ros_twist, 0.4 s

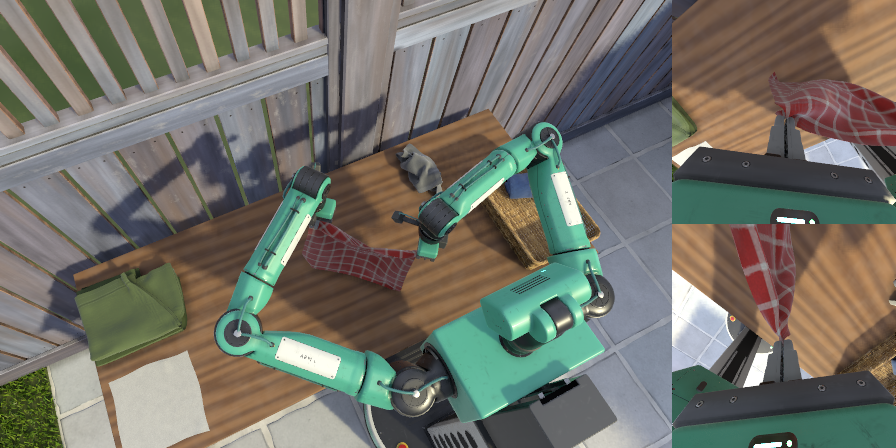R 365 26 1133, -1 0 -100, 79 -62 -1, 1. L 560 263 1158, -1 1 -100, -64 -77 0, 2. Base. Camera 34 459 2326, 39 -19 -90, -43 -90 1

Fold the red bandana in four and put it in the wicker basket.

right_twist: {linear: {x: 0.044, y: -0.039, z: -0.070}, angular: {x: 0.00, y: 0.00, z: 0.00}}
right_gripper: {position: 0.002}
left_twist: {linear: {x: 0.050, y: -0.038, z: -0.069}, angular: {x: 0.00, y: 0.00, z: 0.00}}
left_gripper: {position: 0.002}
cmd_vel: {linear: {x: 0.000, y: 0.000}, angular: {z: 0.000}}
